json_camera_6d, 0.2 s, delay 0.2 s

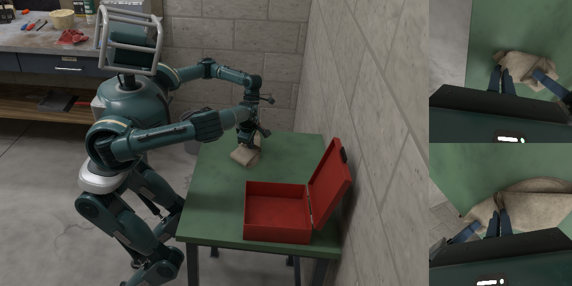R 144 7 1548, 16 57 81, -40 78 -47, 4. L 150 -45 1635, -2 97 25, -5 25 -97, 6. Base. Camera 1743, 0 -82 -57
{"right": {"position": [0.144, 0.007, 1.548], "rotation": [0.903, 0.246, -0.353, -0.399, 0.784, -0.475], "gripper": 0.004}, "left": {"position": [0.150, -0.045, 1.635], "rotation": [0.998, 0.035, -0.047, -0.054, 0.251, -0.967], "gripper": 0.006}, "base": [0.000, 0.000, 0.000]}

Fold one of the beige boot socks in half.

{"right": {"position": [0.143, 0.006, 1.546], "rotation": [0.902, 0.246, -0.355, -0.400, 0.784, -0.474], "gripper": 0.028}, "left": {"position": [0.150, -0.045, 1.635], "rotation": [0.998, 0.035, -0.047, -0.054, 0.250, -0.967], "gripper": 0.006}, "base": [0.000, 0.000, 0.000]}
